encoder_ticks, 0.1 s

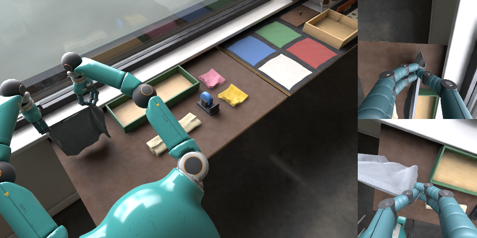R joints 131 37 -69 46 -84 109 -70, 629 -93 290, 0 0 -100, 34 -94 0, 0, tips 0 -4 143, 12 2 144, -12 6 146. L joints 135 43 -84 51 -72 103 38, 628 123 286, 0 0 -100, 100 0 0, 0, tips 0 6 143, 12 -6 145, -12 -7 146. Torso joints 377. Base. Camera -193 33 1119, 48 -36 -80, -62 -78 -2
3541,2469,1262,2569,1088,3291,1250,0,0,-4,143,12,2,144,-12,6,146,3588,2542,1091,2627,1229,3219,2481,0,0,6,143,12,-6,145,-12,-7,146,377,0,0,2048

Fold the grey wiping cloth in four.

3540,2471,1262,2572,1088,3291,1260,0,0,4,139,12,-2,142,-12,-1,142,3588,2544,1091,2631,1229,3219,2483,0,0,-2,140,12,0,142,-12,1,143,377,0,0,2048
